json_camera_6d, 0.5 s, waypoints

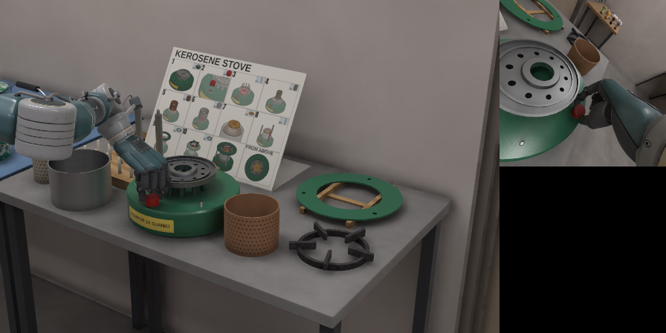R -212 61 1713, 0 91 43, 89 19 -41, 6, tips 3 32 125, 29 60 126, 6 45 69, -10 42 62, -22 41 55. Base. Camera 840, 1 -91 -40
{"arm": {"position": [-0.212, 0.061, 1.713], "rotation": [0.446, -0.382, 0.809, 0.895, 0.187, -0.405], "gripper": 0.006, "thumb": [0.003, 0.032, 0.125], "index": [0.029, 0.060, 0.126], "middle": [0.006, 0.045, 0.069], "ring": [-0.010, 0.042, 0.062], "little": [-0.022, 0.041, 0.055]}, "base": [0.000, 0.000, 0.000]}

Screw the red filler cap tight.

{"arm": {"position": [-0.212, 0.061, 1.713], "rotation": [0.447, -0.382, 0.809, 0.895, 0.188, -0.406], "gripper": 0.014, "thumb": [0.003, 0.026, 0.125], "index": [0.028, 0.067, 0.126], "middle": [0.006, 0.045, 0.068], "ring": [-0.010, 0.042, 0.061], "little": [-0.022, 0.041, 0.055]}, "base": [0.000, 0.000, 0.000]}
